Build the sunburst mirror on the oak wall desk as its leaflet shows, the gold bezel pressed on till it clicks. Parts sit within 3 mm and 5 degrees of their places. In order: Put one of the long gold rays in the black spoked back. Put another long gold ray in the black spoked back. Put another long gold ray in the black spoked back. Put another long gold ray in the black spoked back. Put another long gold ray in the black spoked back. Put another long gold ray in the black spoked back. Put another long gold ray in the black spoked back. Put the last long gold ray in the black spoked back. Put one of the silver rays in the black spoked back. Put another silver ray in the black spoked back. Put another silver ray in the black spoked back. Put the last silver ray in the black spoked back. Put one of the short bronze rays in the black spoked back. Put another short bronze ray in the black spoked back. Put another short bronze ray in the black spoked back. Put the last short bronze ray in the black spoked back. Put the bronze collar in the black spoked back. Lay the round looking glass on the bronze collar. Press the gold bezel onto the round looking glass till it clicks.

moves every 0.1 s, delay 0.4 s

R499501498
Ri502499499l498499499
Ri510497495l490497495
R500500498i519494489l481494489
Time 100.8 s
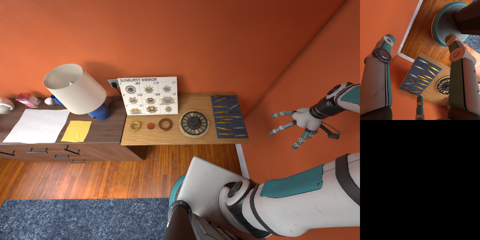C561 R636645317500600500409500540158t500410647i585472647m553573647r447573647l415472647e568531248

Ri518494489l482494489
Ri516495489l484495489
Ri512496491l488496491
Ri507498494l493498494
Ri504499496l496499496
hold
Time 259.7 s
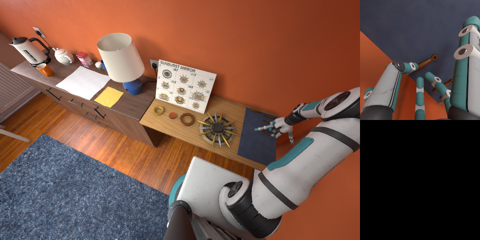C560 R661698341500600500541500591024t500480646i611464631m512516646r488516646l387463629e609564291

R500508499
R500505499
R500502499
hold
hold
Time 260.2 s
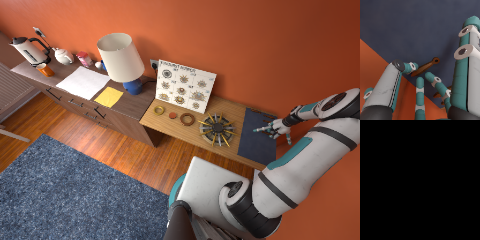C560 R661703341500600500542501591024t500480646i611464631m512516646r488516646l387463629e610566292

Rt500503500m499498500r501498500
Rt500504500m498497500r502497500
hold
Rt500504500m497497500r503496500
Rt500501500m500501500r500499500
Rt500502499i499500500m499498499r502498499l502501501
Ri498501502l504501503
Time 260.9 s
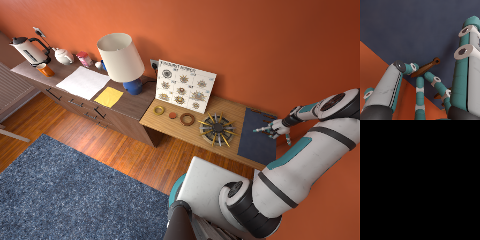C560 R661704341500600500542500591020t500482646i611464631m511514646r489515646l387463629e610567293

Rt500503499i497501503m498497499r502497499l504501504
Rr502497499l505502504
Ri499500501l505502504
Rl505502504
R499496499i499500501l504501503
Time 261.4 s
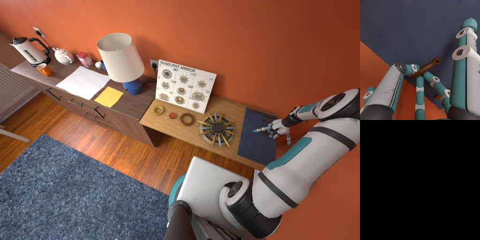C560 R661704341500600500542500591017t500484646i609465633m509513646r490514646l390464631e610567293

R499488499
R499479500
R499473499
R496477499500502500500
R490488499500505500500
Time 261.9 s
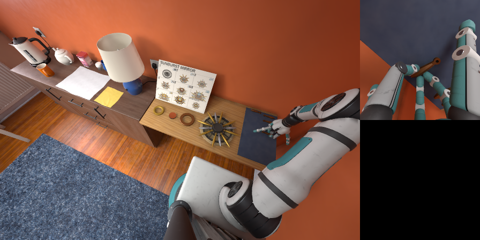C560 R661703340500600500542500591016t500485646i607465634m509513646r491513646l396466637e610566292

R479497498500511500500
R466499497500517500500
R453499497500523500500
R443499496500529500500
R436499495500533500500
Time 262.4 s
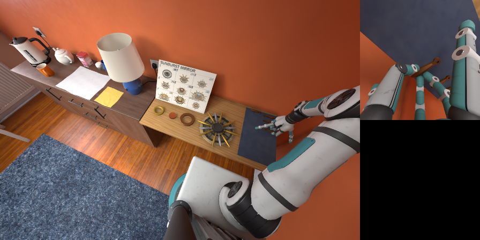C560 R659693341500600500546500589015t500485646i607465634m509513646r491513646l397467637e606560290

R433499495500535500500
R432499495500535501500
R432499495500535501500
R433499495500535501500
R434499496501534501500
